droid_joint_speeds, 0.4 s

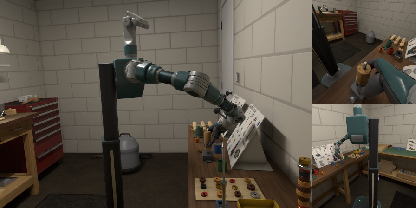R joints 75 50 -111 74 137 -73 -77, 423 -213 96, -49 -2 -87, -4 100 0, 39, tips 15 20 125, 24 74 126, 6 75 125, -10 40 66, -22 39 59. Torso joints 800. Base. Camera -112 -1448 515, 20 97 -14, 98 -21 -5

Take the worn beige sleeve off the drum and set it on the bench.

[0.06, 0.04, 0.02, 0.09, -0.02, -0.02, 0.08, 0.77, 0.002, 0.022, -0.002, 0.000, -0.012, -0.003, 0.000, -0.012, -0.003, 0.000, 0.001, -0.011, 0.002, 0.000, -0.007, 0.000, 0.000, 0.000, 0.000]
